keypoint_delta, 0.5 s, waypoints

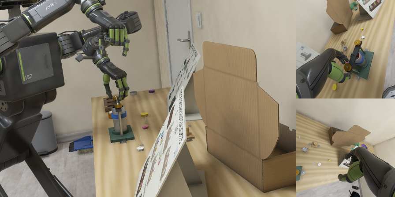R -127 174 1289, -7 99 -8, 92 3 -39, 39, tips 15 10 125, 15 83 125, 6 44 74, -10 41 66, -22 39 59. L -166 382 1538, -1 100 -1, -84 0 55, 36, tips 15 -21 124, 24 -73 126, 6 -73 126, -10 -40 66, -21 -39 60. Base. Camera 525, -3 25 97, 99 10 0

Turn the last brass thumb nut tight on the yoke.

R500500500496501501504501497t500499500i500500500m500500500r500500500l500500499 L498501498506500446499500557t500496501i499506500m501506500r500500500l501500500 B500500500
